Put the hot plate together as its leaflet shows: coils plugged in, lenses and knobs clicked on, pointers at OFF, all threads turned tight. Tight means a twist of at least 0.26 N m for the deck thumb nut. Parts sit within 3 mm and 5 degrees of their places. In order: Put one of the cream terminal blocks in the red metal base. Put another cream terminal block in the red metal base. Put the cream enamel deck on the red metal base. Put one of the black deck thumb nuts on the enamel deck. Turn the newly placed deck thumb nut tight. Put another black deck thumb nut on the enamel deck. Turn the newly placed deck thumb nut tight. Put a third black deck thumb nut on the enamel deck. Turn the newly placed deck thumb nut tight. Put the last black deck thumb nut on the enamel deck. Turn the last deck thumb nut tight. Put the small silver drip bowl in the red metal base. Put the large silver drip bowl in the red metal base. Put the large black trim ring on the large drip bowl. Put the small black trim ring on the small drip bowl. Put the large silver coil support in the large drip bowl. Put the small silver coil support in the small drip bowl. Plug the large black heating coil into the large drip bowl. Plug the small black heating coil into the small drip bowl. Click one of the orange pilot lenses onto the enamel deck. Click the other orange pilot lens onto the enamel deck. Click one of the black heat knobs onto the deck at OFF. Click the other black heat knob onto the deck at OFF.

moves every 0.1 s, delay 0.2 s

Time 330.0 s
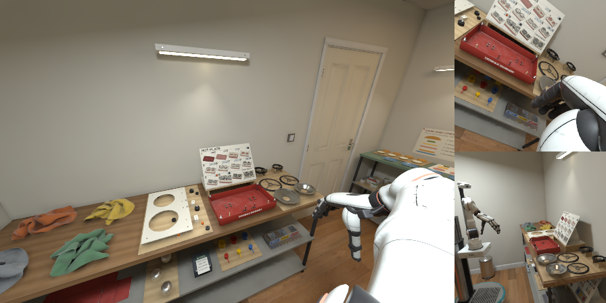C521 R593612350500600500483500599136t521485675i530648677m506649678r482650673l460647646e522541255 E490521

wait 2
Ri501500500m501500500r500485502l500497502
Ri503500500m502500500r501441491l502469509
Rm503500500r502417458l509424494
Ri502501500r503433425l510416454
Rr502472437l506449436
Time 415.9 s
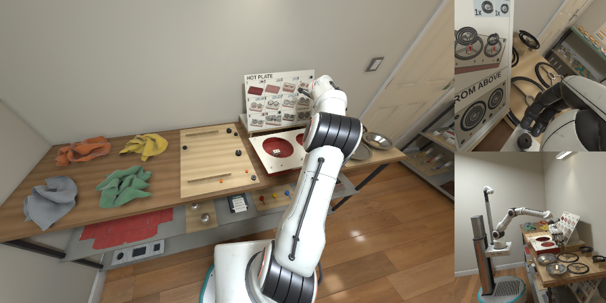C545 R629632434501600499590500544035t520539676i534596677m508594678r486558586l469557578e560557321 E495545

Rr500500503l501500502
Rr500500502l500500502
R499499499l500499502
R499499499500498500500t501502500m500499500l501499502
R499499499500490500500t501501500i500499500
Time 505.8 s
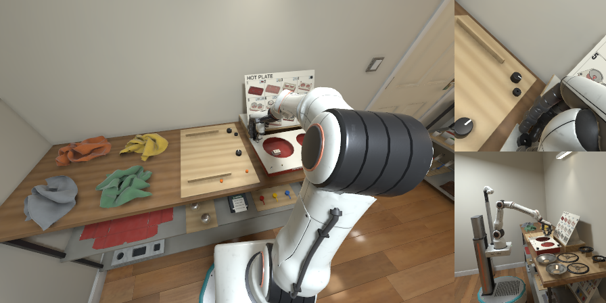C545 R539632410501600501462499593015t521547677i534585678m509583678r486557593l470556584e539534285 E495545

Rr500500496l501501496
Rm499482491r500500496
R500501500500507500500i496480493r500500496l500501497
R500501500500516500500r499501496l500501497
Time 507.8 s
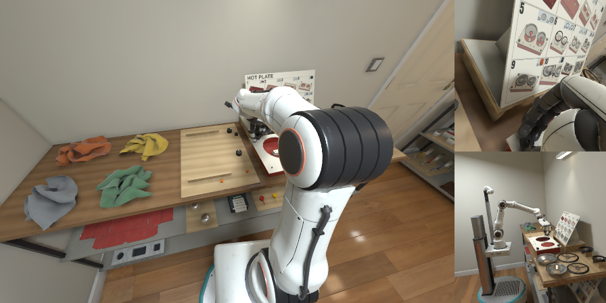C545 R537632411501600501577499564008t508552675i534577676m510586678r485560580l469559573e532535289 E495545

R504499498t533540482i496489495m498474487
R504499498m501476488
Rt519531489i497491496m501481492
Rt509510498i499497499m499493498
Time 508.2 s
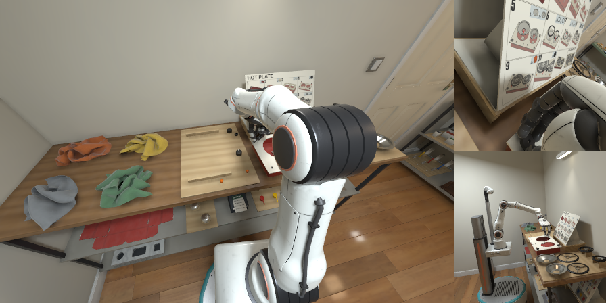C545 R537632411501600501580499560007t507553674i534577676m507586678r485560580l469559573e531535290 E495545

Rt500499500i500501500m499500500
Rt501498500m499501500
Rt502498500i500503500m499502500
Rt502498500i500504500m499502500
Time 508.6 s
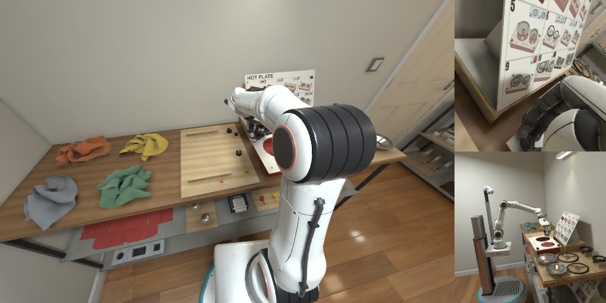C545 R537632411501600501580499559010t504550674i534576676m506587678r485560580l469559573e531535290 E495545

Rt505493501i500509501m500506500r500499502l500499502
Rt511487502i500517502m501512500r501496504l500500504
Rt512490502i499517502m502510500r500498508l500498504
Rt510494501i499508501m503504500r500499506l502496505
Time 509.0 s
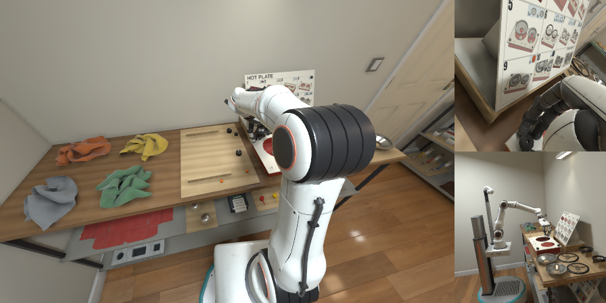C545 R538632411501600500581499558026t511543675i534587677m506594678r486558582l468559575e531535290 E495545

Rt505500501i500500501m502498500r500500504l501497505
Rm501497500r500500503l501500503
Ri500498500m501497500r500500503l501500503
Rr500500503
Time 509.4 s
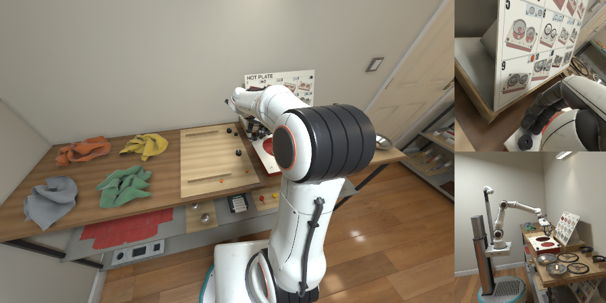C545 R538632411501600501581499558036t520538677i534595678m508596678r486557589l469555581e531535290 E495545

Rr500500503l500500503
R501498499t501503500i500498500m500497500r500500503
R501488499500499500500t501504499i500499500m500499500r500500501
R500477499500497500500t501510498i499496499m499496499r500500498l501500498
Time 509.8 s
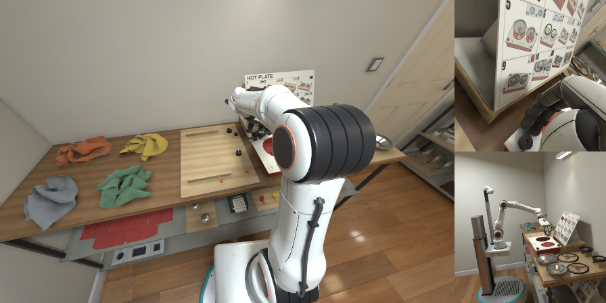C545 R538632411501600500581499558033t521539677i534593678m509594678r486557593l469555584e531535290 E495545

R498477496498487499500t500501500i500499500m500499500r500500501l501500501
R497485494496476497500r500500501
R495493494496470496500t500496501
R493497495497469497500
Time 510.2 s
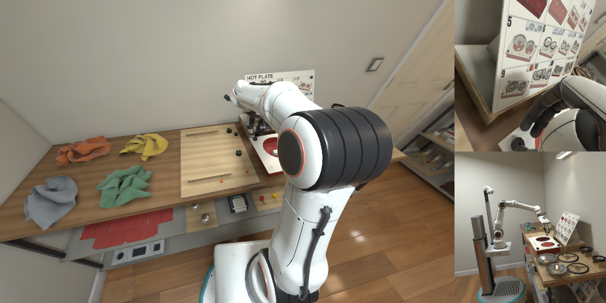C545 R537624410504600497568499573027t521543676i534591678m509592678r486557594l470555585e532534285 E495545

R490499500498469497500
R486499507499469496500
R482500513499469495500
R479500518499470496500
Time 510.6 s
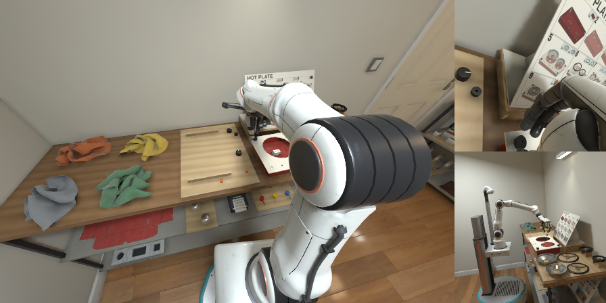C545 R533624410513599497527500596028t521542677i534591678m509592678r486557594l470555585e534533280 E495545

R478500521500470496500
R477500524501469496500
R477501523501470497500
R479503523501472497500
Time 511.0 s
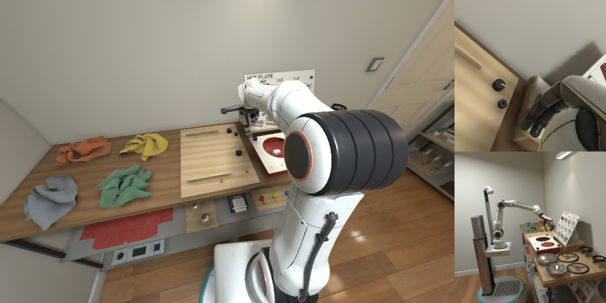C545 R523624420522598503480502598028t521542677i534591678m509592678r486557594l470555585e533534287 E495545

R484510525501473497500
R488519529500473497500
R495524525500480499500
R502524518501489500500
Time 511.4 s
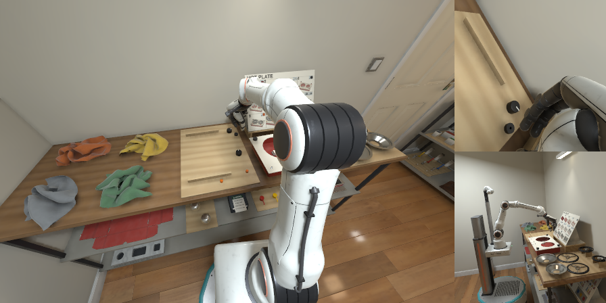C545 R517627430526596511446505584028t521542677i534591678m509592678r486557594l470555585e533537295 E495545

R504515509502495501500
hold
hold
R501500499
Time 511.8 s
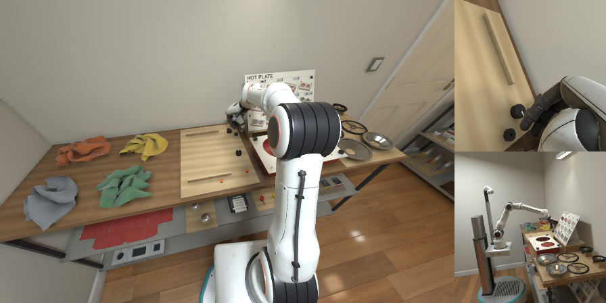C545 R517635437525595516433505574029t521542677i534591678m509592678r486557594l470556585e533542306 E495545

hold
R499504501501496499500
R496510502502491498500
R495516503503489498500
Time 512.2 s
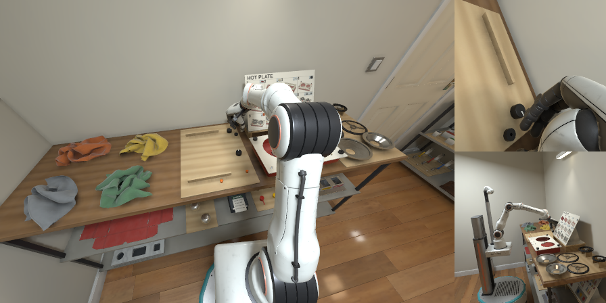C545 R516636437525595517432505573029t521542677i534591678m509592678r486557594l470556585e533542307 E495545

R496520503503489498500
R498520501502493499500
R499518500
R500511499
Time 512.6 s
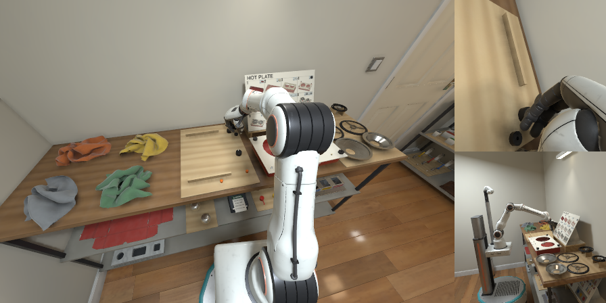C545 R515645439526594524422505563029t521542677i534591678m509592678r486557594l470556585e533544310 E495545

R500504499500500500500
Ri500502501
Rt500505500i500498501m500496500
Rt500506500i500497501m500495500
Ri501496500m500495500
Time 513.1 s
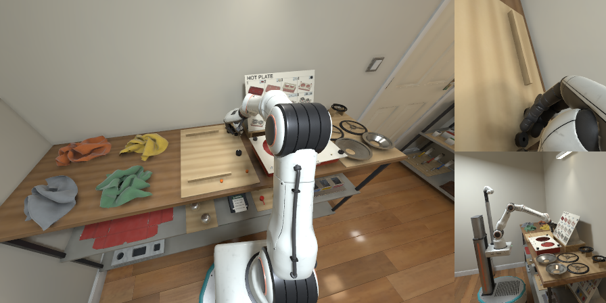C545 R514647439525594525422505562028t521542677i533590677m509592678r486557594l470555585e533545311 E495545

Rt500505500i501494500m500495500
Rt500505500i500494500m500495500
R502504497t500500499i500499500m500495500
Rt500499499m500495500
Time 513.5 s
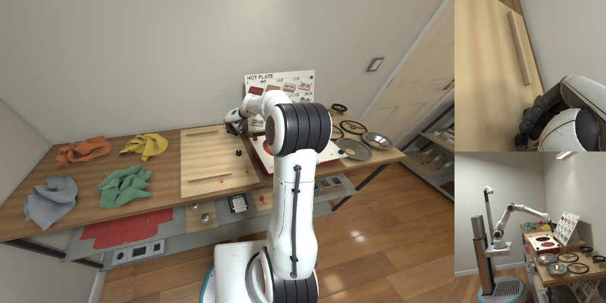C545 R514646440525594525422504562017t521548677i534587679m509585678r486557594l470555585e533545311 E495545

Rm500495500
Rm500495500
Rm500495500
Rt500502500i500497499m500499499l500500499
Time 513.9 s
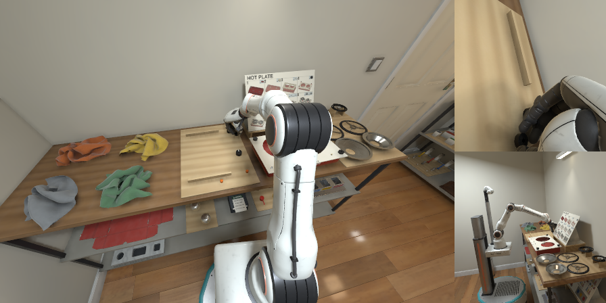C545 R514646440525594525422504563015t521547676i534587679m509578678r486557594l470555585e533545311 E495545

Rt501505499i499495499m499499499r500500497l500500497
R500504495r500500496l501500496
R494504489t501505499m500498499r500500496l501501496
R489504482r500500496l501501496
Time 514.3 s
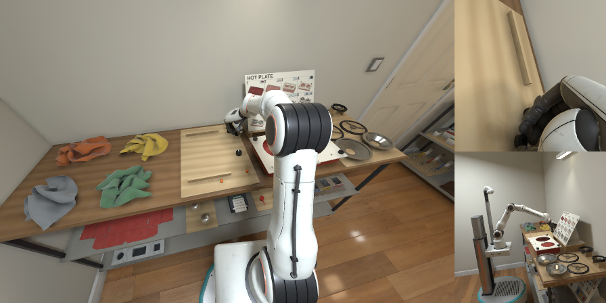C545 R514646439525594525422504562013t521547676i533585678m509577678r486557592l470556583e533545310 E495545

R486503478r500500496l500500497
R485504478m500499500r500501496l500501497
R485504479
R488504482
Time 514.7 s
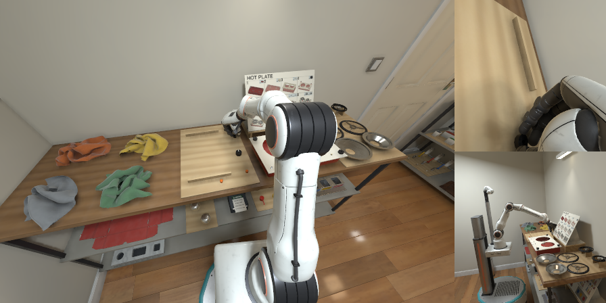C545 R509646433525593525422504562012t520547677i533584678m509576677r486557587l470556578e531541305 E495545

R493504489r499502498l500500499
hold
hold
hold
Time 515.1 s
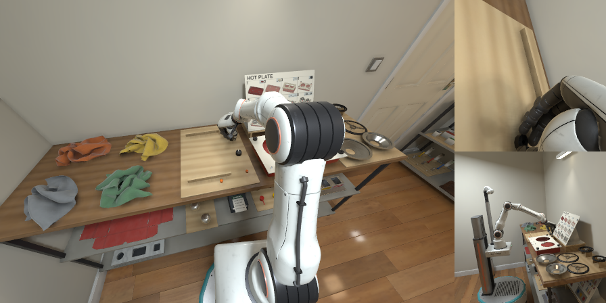C545 R505646428526593525422505562012t520546677i533584678m509576677r486559584l469557576e531540302 E495545

Rt501502500i500499500
Rt500499500i500501500m500501500
Rt500499500
Rt500499500i500503500m500503500
R500503497t501498500i500504501m500504501
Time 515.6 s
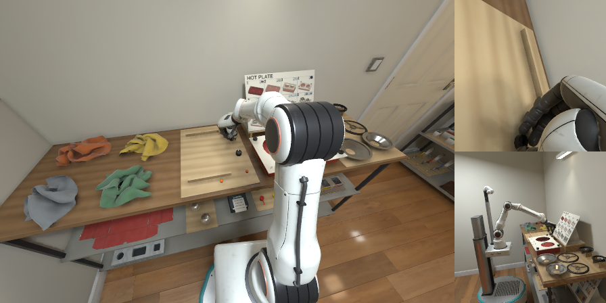C545 R505647428526593525422505562013t520545677i533584678m509575677r486559583l469557576e531540302 E495545

Rt501496500i500506501m500505501
Rt502490500i501513501m500518501r500499503l501499503
Rt501490499i502516500r500501505l501499506
Rt501496500i502517501r500501505
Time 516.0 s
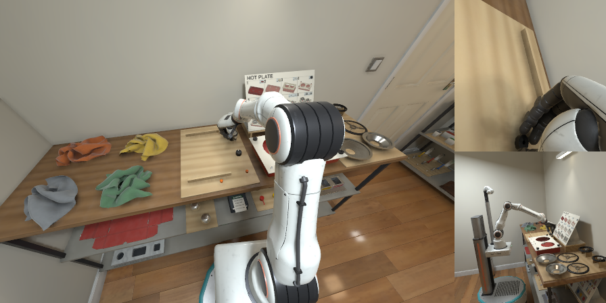C545 R505647428525594525422505562020t520542677i532585677m509581677r486559583l469557576e531540302 E495545

Rt500502500i502515501r500500504l500499505
Ri502512502l500500502
Ri502510502r500499502l500500502
R500496498r500499502l501500501
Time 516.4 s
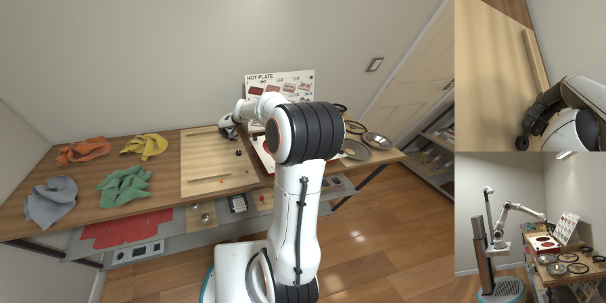C545 R505647427525594524422505562038t521536677i533597676m509595678r486559590l469556583e531540302 E495545

R499486497499500500500i502508502
R499477495496500503500i501502501r500499502
R500472492492500508500i499492500
R504480494488500513500i499491500r500499501
